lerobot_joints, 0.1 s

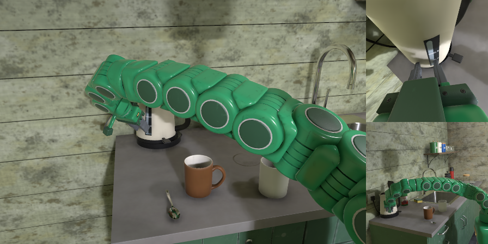R joints -4 22 -12 6 -33 29 87, 908 108 89, 35 -59 -73, -86 -51 0, 33. Camera 0 446 466, 81 -46 -35, -50 -87 -2
{"j1.pos": -3.9, "j2.pos": 22.0, "j3.pos": -12.0, "j4.pos": 5.8, "j5.pos": -33.5, "j6.pos": 28.6, "j7.pos": 87.1, "grip.pos": 35}

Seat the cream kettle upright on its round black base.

{"j1.pos": -3.7, "j2.pos": 21.0, "j3.pos": -12.0, "j4.pos": 7.4, "j5.pos": -32.5, "j6.pos": 26.9, "j7.pos": 86.7, "grip.pos": 35}
